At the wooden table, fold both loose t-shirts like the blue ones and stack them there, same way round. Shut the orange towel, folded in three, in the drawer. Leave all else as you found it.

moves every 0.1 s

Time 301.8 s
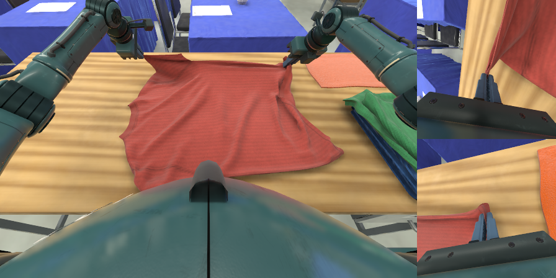C554 R574585408480584551598513517005e597546305 L436583411501581558500558419003e412553309 E500554

R506453480 L505489499500498501500
R506459483500500501500 L505491500499498501500
R506464485500500501500 L505492501
R506468487500499501500 L505492500499499501500
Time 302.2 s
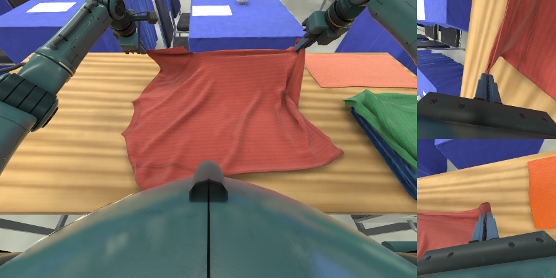C554 R575567401477583552597515519005e605540301 L440579411500582558501558418003e415551311 E500554

R505473490 L505493500
R506477492500499501500 L505495500
R506481493500499501500 L505496500499499501500
R507485495500499501500 L505496500
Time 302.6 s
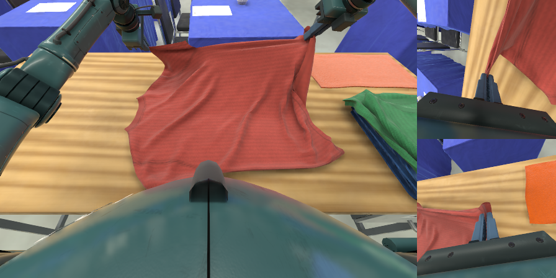C554 R576558397475582551596517520005e607537299 L443576411500582557501557418003e417549312 E500554

R507489497500499501500 L505497500499499501500
R507493498500499501500 L505499500
R507498500501500501500 L504500500
R508503503 L504500500
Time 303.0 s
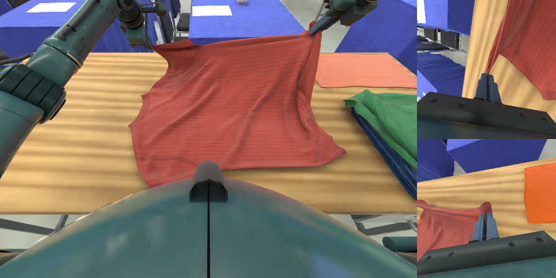C554 R578554396472581551596519522005e608536298 L446575412500583557501557418003e419549313 E500554

R510512507501501499500e501501499 L504500501
R511519511501502499500 L504501502
R513524514501502500500 L504501502
R513527516502501500500 L504501502
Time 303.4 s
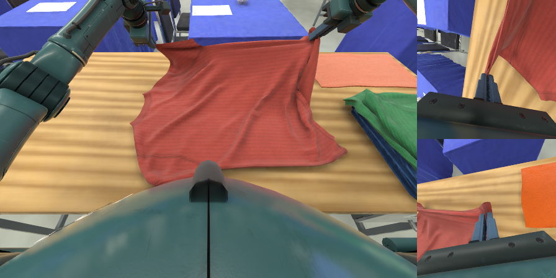C554 R583561401472580553596519521005e607537299 L449574412500582557501557418003e422548314 E500554

R513528515502501499500 L504501502
R512527514501502499500 L504501502
R512526512501503498500 L503501501
R511526510500503497500 L503502501
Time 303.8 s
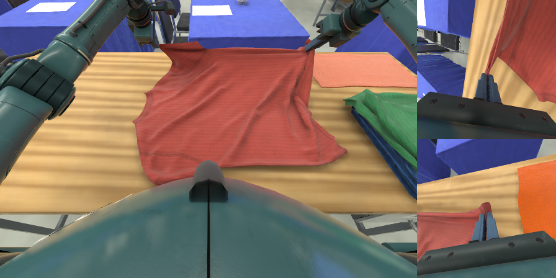C554 R587573407474579555596518519005e603542302 L452574413500583556501556417003e424547315 E500554

R511525509500503497500 L504502501
R510525509500504498500 L504503501
R510526509500504497500 L503503501
R510526509501503497500 L503504501
